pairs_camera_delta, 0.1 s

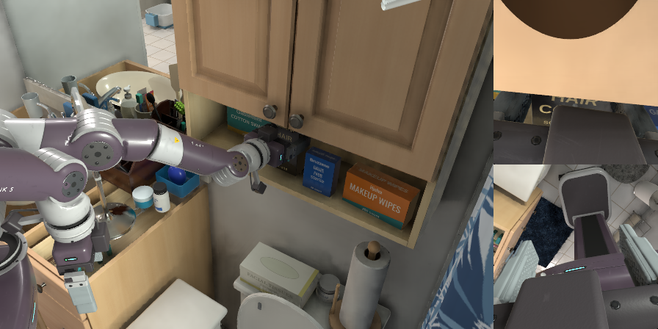R -261 191 745, -1 79 61, 17 61 -78, 94. L 104 -73 1080, 63 -36 69, 77 39 -50, 83. Camera 703, 1 -79 -61

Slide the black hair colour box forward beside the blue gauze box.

R: position x=+1 y=+0 z=+1 | L: position x=-13 y=+13 z=-13 rotation rx=+0.0 ry=-0.2 rz=+0.0 grip=-10
